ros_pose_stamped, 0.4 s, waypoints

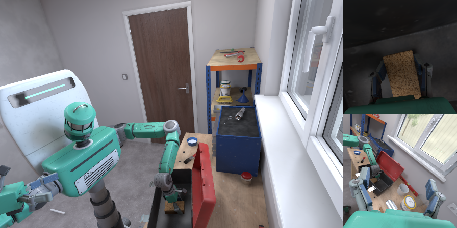R 368 -307 544, 56 82 -12, 82 -53 24, 116. L 535 122 22, 31 13 -94, 40 -92 0, 60. Base. Camera 930 -483 950, -48 77 -43, 87 48 -11
right_pose: {position: {x: 0.3678, y: -0.3069, z: 0.5443}, orientation: {x: -0.616, y: -0.426, z: -0.620, w: 0.234}}
right_gripper: {position: 0.1160}
left_pose: {position: {x: 0.5349, y: 0.1224, z: 0.0225}, orientation: {x: -0.964, y: -0.201, z: -0.169, w: 0.035}}
left_gripper: {position: 0.0601}
base: {forward: 0.0000, left: 0.0000, turn_left: 0.000}

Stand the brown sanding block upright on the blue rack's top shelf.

right_pose: {position: {x: 0.3679, y: -0.3069, z: 0.5443}, orientation: {x: -0.616, y: -0.427, z: -0.620, w: 0.234}}
left_pose: {position: {x: 0.5205, y: 0.1170, z: 0.1620}, orientation: {x: -0.964, y: -0.201, z: -0.169, w: 0.035}}
left_gripper: {position: 0.0507}
base: {forward: 0.0000, left: 0.0001, turn_left: 0.000}
